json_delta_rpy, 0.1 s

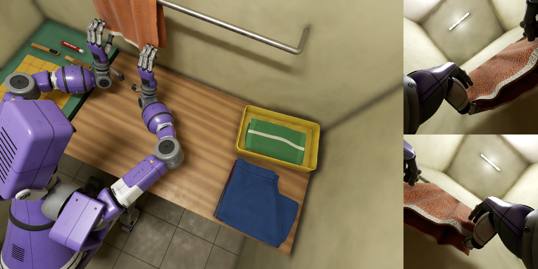R 698 -108 302, 90 -1 43, -43 0 90, 50, tips 15 14 124, 21 79 125, 4 80 125, -13 80 122. L 714 92 312, 90 0 44, 44 0 -90, 50, tips 15 -14 124, 21 -79 125, 4 -79 125, -13 -80 122. Base. Camera 227 -472 987, 32 8 -94, 39 -92 5

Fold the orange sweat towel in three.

{}
